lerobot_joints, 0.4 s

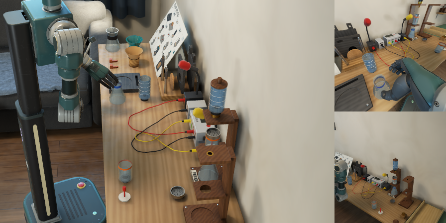R joints -4 -2 -69 114 -59 -112 126, 311 89 908, 54 21 -82, 36 -93 0, 66, tips 15 6 124, 21 87 126, 4 87 125, -13 88 122, -28 90 109. Torso joints 784. Base. Camera -358 -1776 2175, 38 71 -59, 90 -44 4
{"j1.pos": -4.2, "j2.pos": -1.8, "j3.pos": -69.4, "j4.pos": 114.2, "j5.pos": -58.8, "j6.pos": -111.8, "j7.pos": 125.8, "grip.pos": 69, "thumb_x.pos": 15.3, "thumb_y.pos": 6.1, "thumb_z.pos": 124.5, "index_x.pos": 21.0, "index_y.pos": 87.1, "index_z.pos": 125.5, "middle_x.pos": 4.0, "middle_y.pos": 87.4, "middle_z.pos": 125.4, "ring_x.pos": -12.6, "ring_y.pos": 88.4, "ring_z.pos": 121.8, "little_x.pos": -27.7, "little_y.pos": 90.1, "little_z.pos": 108.8, "t1.pos": 783.7, "forward.pos": 0.0, "left.pos": 0.0, "turn_left.pos": 0.0}

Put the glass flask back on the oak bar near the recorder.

{"j1.pos": -2.2, "j2.pos": -1.6, "j3.pos": -68.2, "j4.pos": 110.5, "j5.pos": -55.6, "j6.pos": -109.8, "j7.pos": 128.5, "grip.pos": 69, "thumb_x.pos": 15.5, "thumb_y.pos": 5.8, "thumb_z.pos": 124.5, "index_x.pos": 21.1, "index_y.pos": 86.9, "index_z.pos": 125.5, "middle_x.pos": 4.2, "middle_y.pos": 87.8, "middle_z.pos": 125.3, "ring_x.pos": -12.7, "ring_y.pos": 88.4, "ring_z.pos": 121.7, "little_x.pos": -27.7, "little_y.pos": 90.0, "little_z.pos": 108.8, "t1.pos": 782.8, "forward.pos": 0.1, "left.pos": 0.0, "turn_left.pos": 0.0}
